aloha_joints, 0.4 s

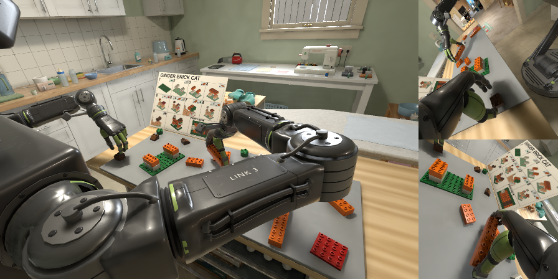R joints 93 41 -98 96 92 -47 -1, 526 -95 64, 0 0 -100, 57 82 0, 96, tips 15 -23 117, 21 116 118, 4 115 120, -12 110 120, -28 107 101. L joints 44 73 -41 106 113 -78 -62, 387 299 60, 1 -3 -100, -6 100 -3, 46, tips 15 -16 124, 24 -77 125, 6 -77 125, -10 -40 66, -21 -39 59. Torso joints 374. Base. Camera 0 -407 490, 72 47 -51, 52 -86 -6
[0.768, 1.280, -0.708, 1.843, 1.975, -1.363, -1.083, 0.48, 0.015, -0.016, 0.124, 0.024, -0.077, 0.125, 0.006, -0.077, 0.125, -0.010, -0.040, 0.066, -0.021, -0.039, 0.059, 1.622, 0.722, -1.712, 1.674, 1.610, -0.817, -0.023, 1.00, 0.015, -0.023, 0.117, 0.021, 0.116, 0.118, 0.004, 0.115, 0.120, -0.012, 0.110, 0.120, -0.028, 0.107, 0.101, 0.374, 0.000, 0.000, 0.000]

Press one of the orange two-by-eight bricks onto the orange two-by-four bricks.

[0.767, 1.280, -0.708, 1.843, 1.975, -1.363, -1.083, 0.47, 0.015, -0.016, 0.124, 0.024, -0.077, 0.125, 0.006, -0.077, 0.125, -0.010, -0.040, 0.065, -0.021, -0.040, 0.058, 1.686, 0.582, -1.760, 1.814, 1.217, -0.904, 0.739, 1.00, 0.014, -0.003, 0.123, 0.020, 0.098, 0.124, 0.005, 0.102, 0.123, -0.012, 0.109, 0.120, -0.028, 0.107, 0.101, 0.374, 0.000, 0.000, 0.000]
